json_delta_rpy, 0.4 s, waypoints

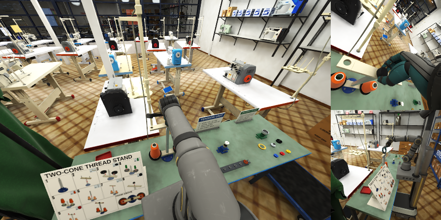R 389 -27 357, -1 1 -100, 89 -46 -1, 22, tips 11 22 104, 18 57 105, 3 56 106. Base. Camera 19 127 775, 71 -27 -64, -36 -93 0

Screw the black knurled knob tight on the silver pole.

{"arm": {"position": {"x": 0.7, "y": 0.6, "z": -0.6}, "rotation": {"roll": -0.5, "pitch": -0.4, "yaw": -60.2}, "grip": 0.10, "thumb": {"thumb_x": 3.4, "thumb_y": 15.9, "thumb_z": -4.4}, "index": {"index_x": -0.6, "index_y": -11.2, "index_z": -3.1}, "middle": {"middle_x": 0.5, "middle_y": -8.3, "middle_z": -3.1}}}
